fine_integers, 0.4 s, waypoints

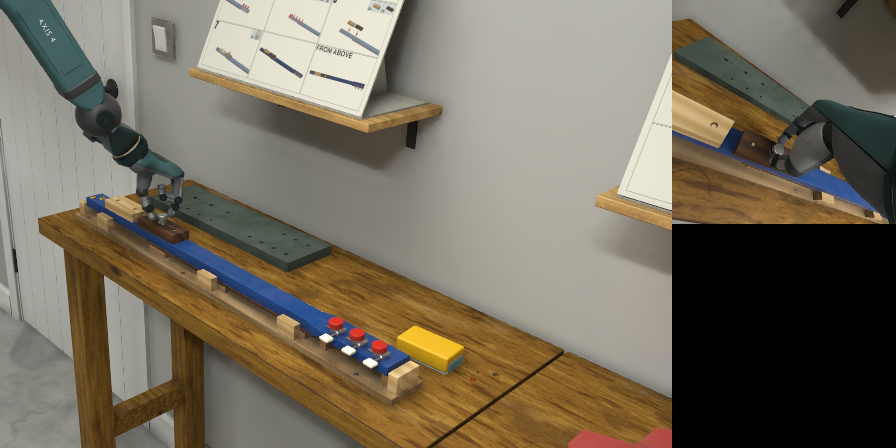R 144 516 962, -3 0 -100, 23 97 -1, 10, tips 15 30 124, 16 65 125, 7 45 65. Base. Camera 1329 -258 1547, -63 67 -39, 71 70 5
14365,51627,96155,-3577,-30924,59,1026,1471,2986,12376,1599,6504,12520,692,4520,6466,0,0,0

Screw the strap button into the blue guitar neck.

14372,51640,96171,-3563,-30912,58,2,230,3780,12380,2807,5731,12529,691,4515,6771,5,0,2
